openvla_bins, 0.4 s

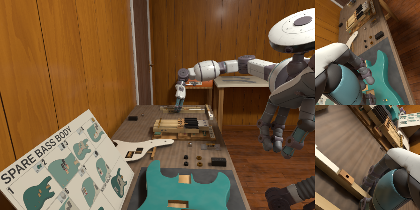R 138 30 1551, -25 92 31, -12 28 -95, 11, tips 21 40 153, 34 70 155, 9 73 154. L 265 88 476, -25 97 8, 21 13 -97, 20, tips 21 -38 153, 34 -78 154, 9 -78 155. Base. Camera 490, -4 -96 -28

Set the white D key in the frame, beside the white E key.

128 121 126 128 128 128 0 129 140 124 127 124 126 128 123 126 128 128 128 128 128 128 43 128 128 128 128 128 128 128 128 128 128 128 128
